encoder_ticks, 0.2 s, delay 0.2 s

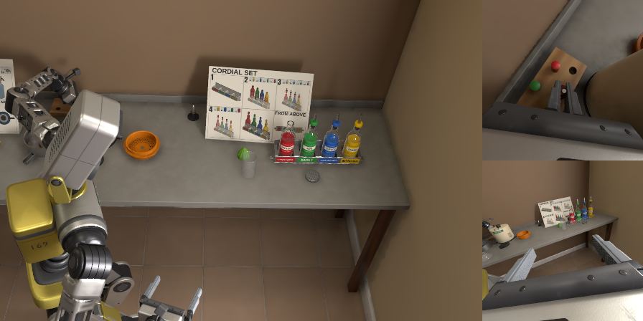R joints -35 27 71 134 -51 82 -53, 250 -323 300, 65 75 -16, 76 -64 7, 110. L joints 103 114 -127 52 -38 56 -84, 178 743 62, 59 -1 -81, -2 -100 0, 9. Torso joints 402. Base. Camera 79 -990 1588, 29 60 -75, 93 -37 6
1655,2353,2858,3568,1468,2980,1450,110,3214,3344,601,2645,1615,2684,1098,9,402,0,0,2048

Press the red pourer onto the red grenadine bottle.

1654,2350,2854,3567,1465,2981,1445,110,3048,3370,863,2745,1521,2735,1236,0,405,0,0,2048
